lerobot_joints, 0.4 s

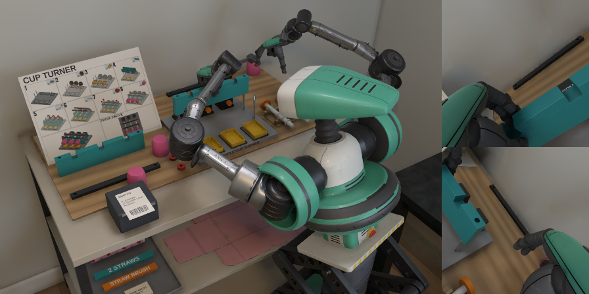R joints 139 66 -90 103 -87 81 -154, 567 -266 191, 0 0 -100, 98 22 1, 95, tips 14 -8 124, 24 102 125, 7 102 126, -10 40 66, -21 40 59. L joints 126 21 -84 89 66 -77 59, 632 -34 157, 17 -3 -99, -96 20 -17, 16, tips 14 -31 124, 23 -61 125, 6 -62 125, -10 -43 56, -22 -42 51. Torso joints 110. Base. Camera -501 979 1064, 58 -54 -61, -69 -73 -1
{"right_j1.pos": 139.4, "right_j2.pos": 65.9, "right_j3.pos": -90.1, "right_j4.pos": 102.6, "right_j5.pos": -87.3, "right_j6.pos": 80.8, "right_j7.pos": -153.9, "right_grip.pos": 99, "right_thumb_x.pos": 14.5, "right_thumb_y.pos": -8.5, "right_thumb_z.pos": 124.0, "right_index_x.pos": 23.7, "right_index_y.pos": 101.8, "right_index_z.pos": 125.3, "right_middle_x.pos": 6.6, "right_middle_y.pos": 101.7, "right_middle_z.pos": 125.6, "right_ring_x.pos": -10.1, "right_ring_y.pos": 40.0, "right_ring_z.pos": 65.6, "right_little_x.pos": -21.3, "right_little_y.pos": 39.5, "right_little_z.pos": 59.4, "left_j1.pos": 125.6, "left_j2.pos": 21.2, "left_j3.pos": -83.8, "left_j4.pos": 89.3, "left_j5.pos": 66.4, "left_j6.pos": -77.3, "left_j7.pos": 58.9, "left_grip.pos": 16, "left_thumb_x.pos": 14.5, "left_thumb_y.pos": -30.7, "left_thumb_z.pos": 124.2, "left_index_x.pos": 23.3, "left_index_y.pos": -61.4, "left_index_z.pos": 125.0, "left_middle_x.pos": 6.1, "left_middle_y.pos": -61.5, "left_middle_z.pos": 125.1, "left_ring_x.pos": -10.0, "left_ring_y.pos": -42.8, "left_ring_z.pos": 56.0, "left_little_x.pos": -21.8, "left_little_y.pos": -41.7, "left_little_z.pos": 51.3, "t1.pos": 109.6, "forward.pos": 0.0, "left.pos": 0.0, "turn_left.pos": 0.0}

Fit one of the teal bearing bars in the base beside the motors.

{"right_j1.pos": 139.4, "right_j2.pos": 65.9, "right_j3.pos": -90.1, "right_j4.pos": 102.7, "right_j5.pos": -87.3, "right_j6.pos": 80.9, "right_j7.pos": -153.8, "right_grip.pos": 99, "right_thumb_x.pos": 14.6, "right_thumb_y.pos": -8.3, "right_thumb_z.pos": 124.1, "right_index_x.pos": 23.8, "right_index_y.pos": 102.1, "right_index_z.pos": 125.6, "right_middle_x.pos": 6.5, "right_middle_y.pos": 101.5, "right_middle_z.pos": 125.6, "right_ring_x.pos": -10.1, "right_ring_y.pos": 40.1, "right_ring_z.pos": 65.8, "right_little_x.pos": -21.1, "right_little_y.pos": 39.8, "right_little_z.pos": 58.8, "left_j1.pos": 124.7, "left_j2.pos": 21.7, "left_j3.pos": -84.2, "left_j4.pos": 90.5, "left_j5.pos": 65.4, "left_j6.pos": -76.7, "left_j7.pos": 59.8, "left_grip.pos": 1, "left_thumb_x.pos": 16.0, "left_thumb_y.pos": -44.9, "left_thumb_z.pos": 119.5, "left_index_x.pos": 22.6, "left_index_y.pos": -55.1, "left_index_z.pos": 123.2, "left_middle_x.pos": 5.8, "left_middle_y.pos": -55.1, "left_middle_z.pos": 122.4, "left_ring_x.pos": -10.1, "left_ring_y.pos": -43.1, "left_ring_z.pos": 55.8, "left_little_x.pos": -21.1, "left_little_y.pos": -40.8, "left_little_z.pos": 51.9, "t1.pos": 109.8, "forward.pos": 0.0, "left.pos": 0.1, "turn_left.pos": 0.0}
